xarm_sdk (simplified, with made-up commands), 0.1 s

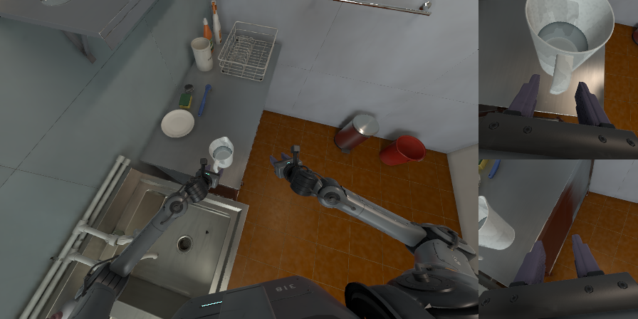R 442 -221 1054, 72 6 -69, 9 -100 0, 42. L 466 64 962, 58 -30 -76, -46 -89 0, 55. Base. Head -10 69. Camera 215 -10 1704, 36 -6 -93, -18 -98 0
right.set_servo_cartesian([442.1, -221.2, 1054.5, 179.9, -46.0, 5.4])
right.set_gripper_position(382)
left.set_servo_cartesian([466.2, 64.4, 961.7, 179.9, -40.8, -27.2])
left.set_gripper_position(499)
base.move(0.0, 0.0, 0.0)
head.move(-10.1, 68.8)

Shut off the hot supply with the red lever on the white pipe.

right.set_servo_cartesian([442.2, -221.0, 1054.5, 179.8, -46.0, 5.4])
left.set_servo_cartesian([444.6, 80.4, 994.6, 180.1, -41.2, -26.9])
left.set_gripper_position(408)
base.move(-0.1, 0.0, 0.0)
